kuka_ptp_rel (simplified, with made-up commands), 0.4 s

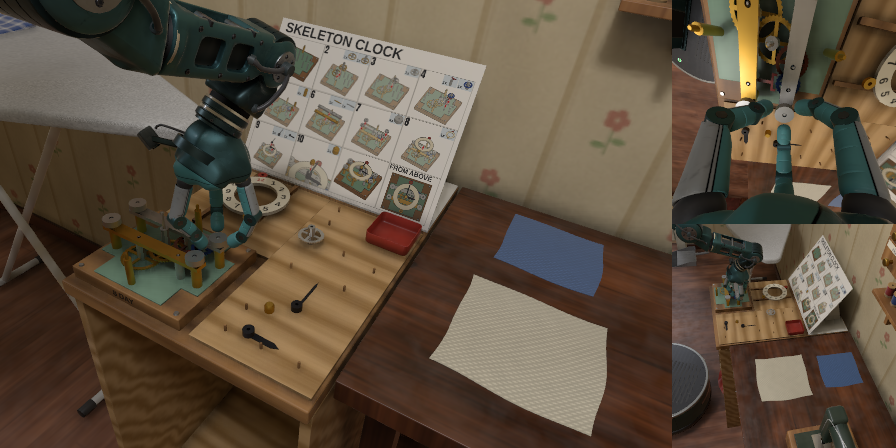R joints -19 31 41 12 -110 18, 425 143 844, -1 0 -100, 100 3 -1, 30, tips 0 -24 152, 20 12 152, -20 12 152. Torso joints 832. Base. Camera 169 -356 1263, 56 59 -58, 76 -64 9

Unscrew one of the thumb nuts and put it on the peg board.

PTP_REL {A1 0.42, A2 0.11, A3 -0.77, A4 1.16, A5 0.81, A6 1.57}
GRIP(30.5)
